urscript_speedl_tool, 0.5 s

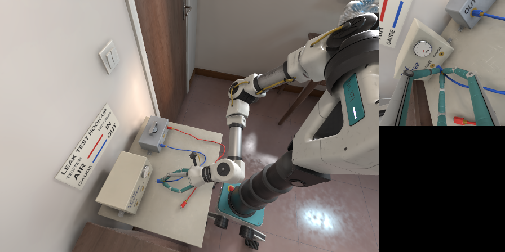R -99 758 205, -83 56 3, 56 83 -3, 8, tips 0 -13 200, 8 5 200, -8 5 200. Camera 828, 1 84 54, 100 -1 0

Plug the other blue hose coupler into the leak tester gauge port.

speedl(in_tool([0.024, 0.002, 0.056, 0.01, 0.26, 0.17]), a=5)
rq_move(245)
set_thumb([0.000, 0.000, 0.000])
set_index([0.000, 0.000, 0.000])
set_middle([0.000, 0.000, 0.000])
